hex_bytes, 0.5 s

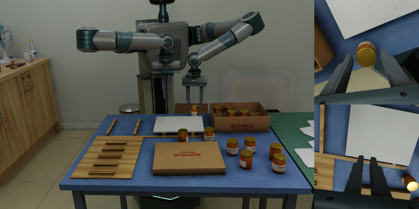R 27 417 1251, -1 100 0, 100 1 -7, 14. L 183 539 1421, 0 100 1, -95 0 32, 59. Base. Camera 603, -2 35 94, 100 5 0

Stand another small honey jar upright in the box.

800800800800800800E428037FA8007FE7F8800C4B800800800
